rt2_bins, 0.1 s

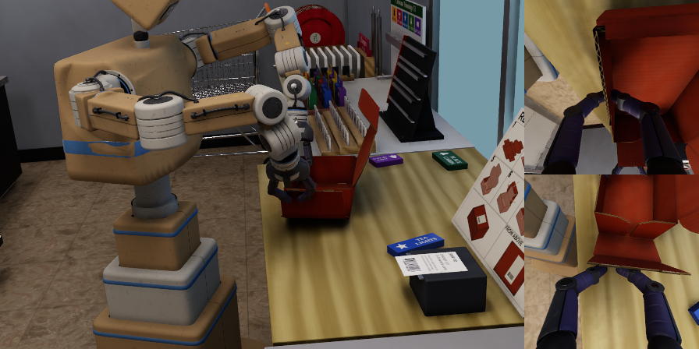R 453 -195 98, -5 58 -81, 99 15 4, 12, tips 0 -15 146, 0 14 146. L 393 53 53, 0 -34 -94, 100 7 -3, 0, tips 0 4 144, 0 -8 146. Base. Camera 807 -1560 669, -28 90 -34, 96 27 -7

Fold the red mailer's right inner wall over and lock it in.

0 127 138 133 124 125 134 232 128 128 128 128 128 128 127 128 127 128 127 128 255 128 128 128 128 128 128 128 128 128
